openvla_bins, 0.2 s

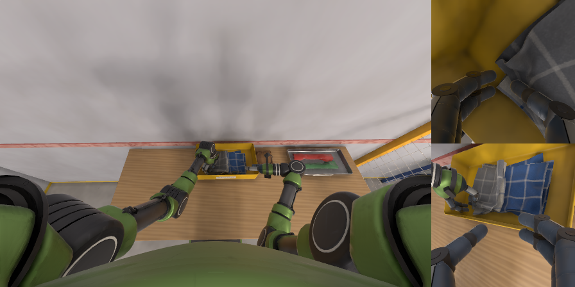R 204 141 837, -53 8 84, 85 5 53, 40, tips 0 -29 146, 12 28 147, -12 28 147. L -50 186 984, -24 80 55, 73 -22 65, 18, tips 0 18 146, 12 -17 147, -12 -17 147. Base. Head 0 58. Camera 978, 0 -53 -85

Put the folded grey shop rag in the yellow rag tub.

128 128 128 128 128 128 80 128 128 128 128 128 128 128 128 128 128 120 117 128 128 128 43 128 130 128 128 126 128 128 126 128 128 128 128 128 128
